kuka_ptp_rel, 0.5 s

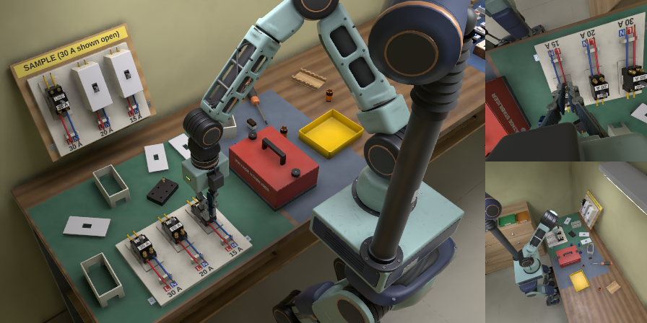R joints -4 41 53 119 -48 45 -92, 315 304 885, 0 0 -100, -1 100 0, 8. Torso joints 365. Base. Camera -398 763 1920, 55 -44 -71, -62 -79 1

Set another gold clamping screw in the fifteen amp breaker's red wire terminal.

PTP_REL {A1 -0.43, A2 0.57, A3 -0.67, A4 -0.20, A5 -0.58, A6 -0.35, A7 0.24}
GRIP(0.0)
